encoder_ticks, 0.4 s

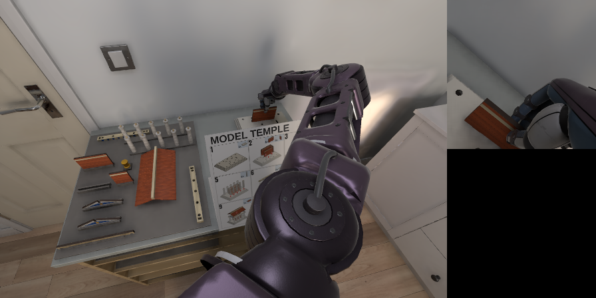R joints 91 91 -129 55 108 -25 8, 312 -708 86, -3 2 -100, 70 -72 -3, 4, tips 13 31 105, 20 47 106, 5 47 105, -8 34 53, -18 33 48. Torso joints 746. Base. Head -56 50. Camera 92 -68 612, 36 -53 -77, -83 -56 0
3088,3084,580,2675,3276,1767,2134,4,13,31,105,20,47,106,5,47,105,-8,34,53,-18,33,48,746,0,0,2048,1409,2619

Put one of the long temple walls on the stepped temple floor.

3087,3083,580,2675,3275,1768,2137,16,13,24,105,20,53,106,5,54,105,-8,34,54,-17,33,49,746,0,0,2048,1410,2619
